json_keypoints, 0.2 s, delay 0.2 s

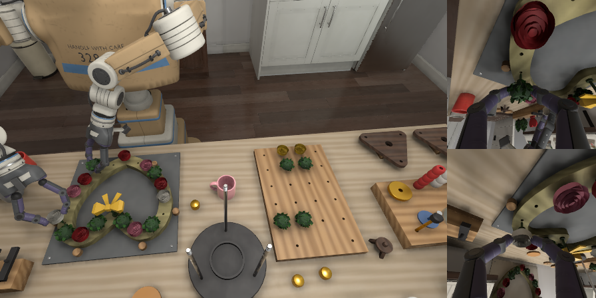R 573 -117 80, 46 32 -83, -57 82 0, 30, tips 0 -23 145, 0 23 146. L 416 -53 74, 36 -43 -83, 77 64 0, 30, tips 0 22 145, 0 -25 146. Base. Camera 851 308 655, -62 5 -79, 10 100 -1
{"right": {"points": [518.6, -154.9, 180.2, 587.4, -137.4, 80.3, 559.3, -96.6, 80.4], "thumb": [0.0, -22.9, 145.0], "index": [0.0, 23.2, 145.6]}, "left": {"points": [373.1, -1.8, 173.7, 435.3, -37.2, 74.3, 397.0, -69.1, 74.1], "thumb": [0.0, 21.8, 145.0], "index": [0.0, -24.7, 145.7]}, "base": [0.0, 0.0, 0.000]}

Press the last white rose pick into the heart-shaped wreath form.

{"right": {"points": [518.7, -155.5, 168.3, 583.2, -131.8, 68.4, 563.5, -103.2, 68.4], "thumb": [0.0, 7.1, 131.0], "index": [0.0, -19.9, 121.5]}, "left": {"points": [373.4, -1.8, 163.2, 430.1, -41.9, 63.8, 402.9, -64.5, 63.7], "thumb": [0.0, -8.4, 130.1], "index": [0.0, 19.2, 122.1]}, "base": [0.0, -0.2, 0.000]}
